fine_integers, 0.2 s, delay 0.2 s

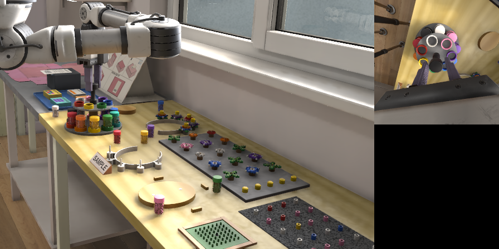R 476 276 136, -1 0 -100, 64 77 -1, 40. Base. Camera 255 -1178 488, 33 89 -31, 94 -33 5
47637,27638,13635,-10611,-29462,60,4027,0,0,0

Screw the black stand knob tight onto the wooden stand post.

47647,27636,13648,3457,-31120,-69,4027,-11,-2,0
